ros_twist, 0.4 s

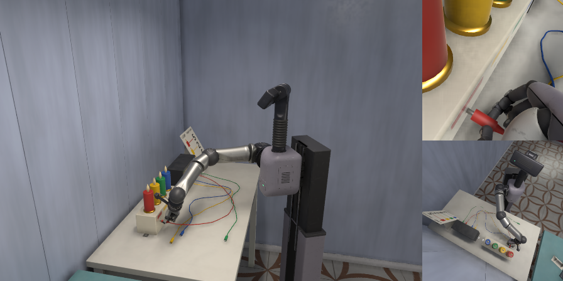R 593 -8 41, 51 9 -86, -44 -83 -34, 3, tips 15 27 90, 16 48 92, 6 37 53, -9 36 47. Base. Camera 625 1319 881, -18 -93 -31, -98 19 -1

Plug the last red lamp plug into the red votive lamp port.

twist: {linear: {x: 0.002, y: -0.001, z: 0.002}, angular: {x: 0.00, y: 0.00, z: 0.00}}
gripper: {position: 0.000}
thumb: {thumb_x: 0.001, thumb_y: 0.010, thumb_z: -0.006}
index: {index_x: 0.001, index_y: -0.009, index_z: -0.005}
middle: {middle_x: 0.000, middle_y: 0.000, middle_z: 0.000}
ring: {ring_x: 0.000, ring_y: 0.000, ring_z: 0.000}
cmd_vel: {linear: {x: 0.000, y: 0.000}, angular: {z: 0.000}}
